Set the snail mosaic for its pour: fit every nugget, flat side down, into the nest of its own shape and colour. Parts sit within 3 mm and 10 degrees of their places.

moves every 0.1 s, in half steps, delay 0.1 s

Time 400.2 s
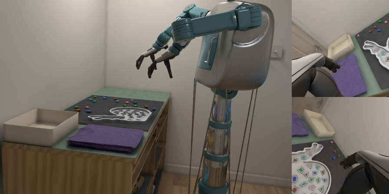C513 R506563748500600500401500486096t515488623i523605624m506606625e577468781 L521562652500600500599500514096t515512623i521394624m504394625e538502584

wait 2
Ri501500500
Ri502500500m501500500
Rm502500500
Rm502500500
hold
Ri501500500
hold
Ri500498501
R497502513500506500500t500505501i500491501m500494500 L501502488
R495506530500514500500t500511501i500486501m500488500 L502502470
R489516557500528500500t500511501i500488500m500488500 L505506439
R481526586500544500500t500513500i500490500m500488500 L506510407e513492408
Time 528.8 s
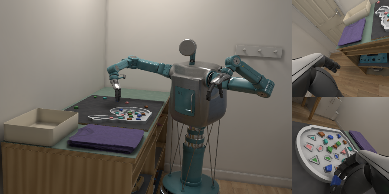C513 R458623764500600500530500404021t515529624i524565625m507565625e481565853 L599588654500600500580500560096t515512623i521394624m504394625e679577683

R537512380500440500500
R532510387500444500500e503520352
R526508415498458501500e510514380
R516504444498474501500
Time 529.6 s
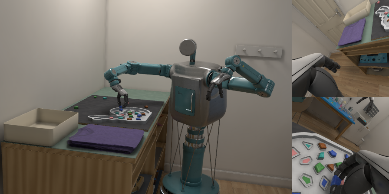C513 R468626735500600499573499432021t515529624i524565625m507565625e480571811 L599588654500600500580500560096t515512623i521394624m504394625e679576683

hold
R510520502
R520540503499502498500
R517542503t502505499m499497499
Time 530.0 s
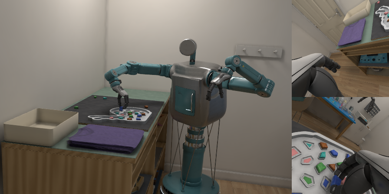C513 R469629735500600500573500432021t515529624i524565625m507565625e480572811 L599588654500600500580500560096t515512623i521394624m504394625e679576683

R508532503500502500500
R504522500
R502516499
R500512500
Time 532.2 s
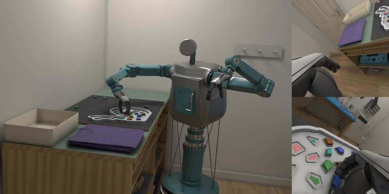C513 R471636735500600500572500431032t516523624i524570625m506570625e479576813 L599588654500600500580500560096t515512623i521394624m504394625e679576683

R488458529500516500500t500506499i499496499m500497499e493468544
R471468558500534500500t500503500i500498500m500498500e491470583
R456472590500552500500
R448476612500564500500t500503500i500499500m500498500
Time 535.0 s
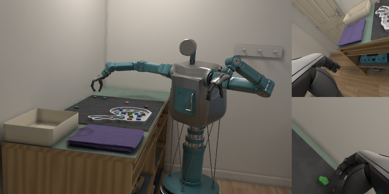C513 R410627859500600500401500517026t515527624i524567625m506567625e500576887 L599588654500600500580500560096t515512623i521394624m504394625e679576683

R486550482
R493546490t500501500i500498500m500498500
R498532496t500504500i500496500m500496500
R500518500i500496500m500496500
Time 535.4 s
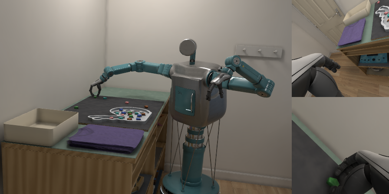C513 R407637855500600501402500518024t515527624i524566625m506566625e496575883 L599588654500600500580500560096t515512623i521394624m504394625e679576683

R500508500i500495500m500495500
Rt500503500i500495500m500495500
hold
Rt500501500m500501500
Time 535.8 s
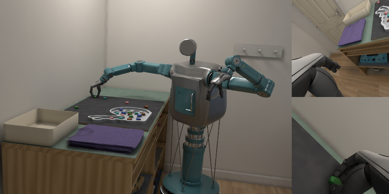C513 R407638855500600501402500518015t516531624i524561625m506561625e496576883 L599588654500600500580500560096t515512623i521394624m504394625e679576683

R500498500t500502499m500499499
R500482500t500503499m500498499
R501466497497498499500m500497499
R510456484497490499500i499498499
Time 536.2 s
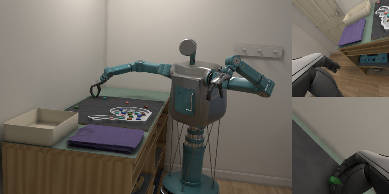C513 R407636855500600501402500518014t516531624i524560625m506561625e496575883 L599588654500600500580500560096t515512623i521394624m504394625e679576683

R520454465500478500500
R536454434500458500500
R548460410500444500500i500499500
R555474397500436500500
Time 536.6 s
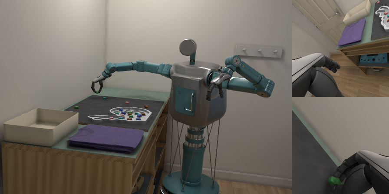C513 R413626845500600500400500495014t516531624i523560625m506560625e499575886 L599588654500600500580500560096t515512623i521394624m504394625e679576683

R557486397499434498500
R558492394499432498500t500504500
R558494394499432498500t500504499
R558498394499432498500e478486480
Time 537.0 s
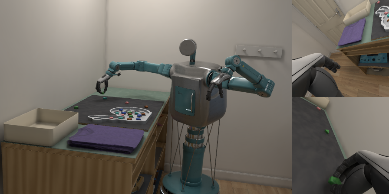C513 R426623823500600500415500448014t516531624i524560625m506560625e499575886 L599588654500600500580500560096t515512623i521394624m504394625e679576683

R558498394499432498500t500504499i500498500m500497500e472480472
R558498394497434499500e466478464
R558500394497434499500e463478454
R558502394500434500500
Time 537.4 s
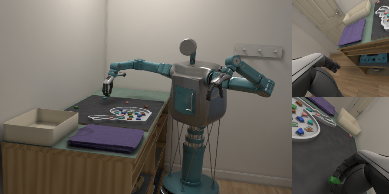C513 R439622800500600500450500413014t516531624i524560626m507560626e494572880 L599588655500600500580500560096t515512623i521394624m504394625e679576684

R558504394500432500500
R558506394499432498500
R558506394499434498500
R558508394499434498500e461496407
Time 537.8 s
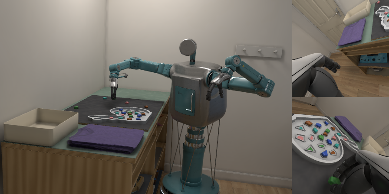C513 R452623778500600501498501400014t516531624i524559626m507560626e485568866 L599588654500600500580500560096t515512623i521394624m504394625e679576683

R557508397499434498500e465500397
R555510397500436500500e473506390
R552510404500440500500e482512390
R541508427498454501500e490510411
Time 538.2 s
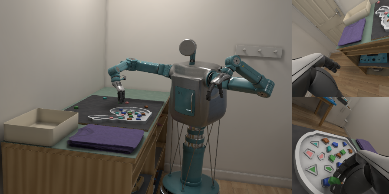C513 R465625755500600501545501411014t516531624i524559626m507560626e478568844 L599588654500600500580500560096t515512623i521394624m504394625e679577683

R526508455498470501500e497506441
R511502478
R504500494500496500500
hold
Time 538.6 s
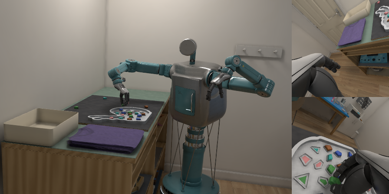C513 R470626747500600500561500421014t516531624i524559626m507560626e477570830 L599588654500600500580500560096t515512623i521394624m504394625e679576683

hold
R511522499498498501500
R521542501497494499500
R518544500
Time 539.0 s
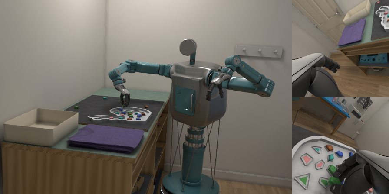C513 R472629747500600500563500422014t516531624i524559626m507560626e477571829 L599588654500600500580500560096t515512623i521394624m504394625e679576684

R511532499500498500500
R506522499
R502516499
R500512500
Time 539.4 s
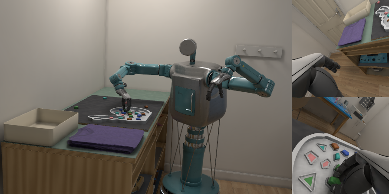C513 R474635747500600500564500423014t516531624i524559626m507560626e477575830 L599588654500600500580500560096t515512623i521394624m504394625e679576684

R498510501
hold
R498508501
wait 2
Rt500502500m500499500
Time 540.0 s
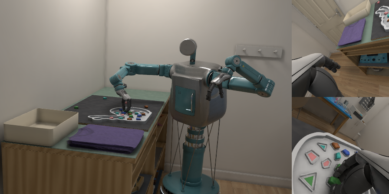C513 R474636747500600499564499423014t516531624i524559626m507559625e477575829 L599588655500600500580500560096t515512623i521394624m504394625e679576684

Rt500501500i500501500m500500501
Rt500499500m500501500
Rt500499500i500502500m500502500
Rt500498499i500503500m500503500
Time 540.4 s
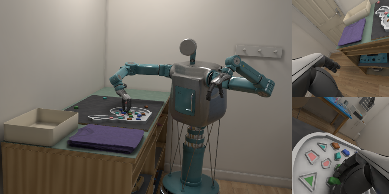C513 R474636746500600499564499423015t516529625i524560626m507559625e477575829 L599588655500600500580500560096t515512623i521394624m504394625e679576684

Rt500498500i500504500m500504501
Rt500497500m500505501
Rt500499500m500506502
Rt500501500m500506502
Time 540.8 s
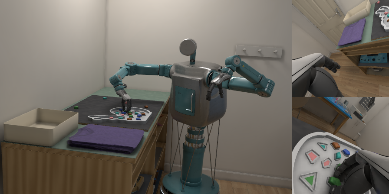C513 R474637747500600499564499423020t516527624i524563626m507561624e477576829 L599588655500600500580500560096t515512623i521394624m504394625e679576684

Rm500507503
R500496500m500507503
R500482500m500508503
R500474500503500501500t499506500i500494500m500496501
